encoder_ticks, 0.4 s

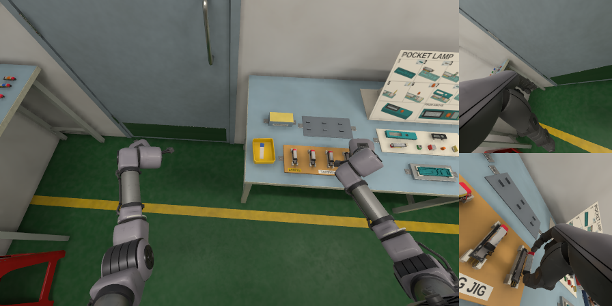R joints -10 36 86 -7 -54 37, 396 -611 867, -15 -38 -91, 89 -46 5, 30, tips 15 15 125, 23 75 126, 5 45 67, -12 42 59, -27 39 53. L joints 33 -1 52 150 50 -150, 663 218 833, 3 20 -98, -93 -34 -10, 96, tips 15 12 123, 26 -105 124, 5 -106 125, -16 -106 122, -40 -102 103. Torso joints 554. Base. Camera 218 -18 1644, 40 -12 -91, -29 -96 0
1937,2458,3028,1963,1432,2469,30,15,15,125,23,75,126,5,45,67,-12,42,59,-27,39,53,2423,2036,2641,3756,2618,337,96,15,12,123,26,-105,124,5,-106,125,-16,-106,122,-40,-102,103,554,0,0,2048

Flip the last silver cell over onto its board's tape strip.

1984,2366,2967,1751,1402,2443,15,16,21,124,22,69,125,5,45,67,-12,42,59,-27,39,53,2423,2036,2641,3756,2618,337,96,15,12,123,26,-105,124,5,-106,125,-16,-106,122,-40,-102,103,554,0,0,2048
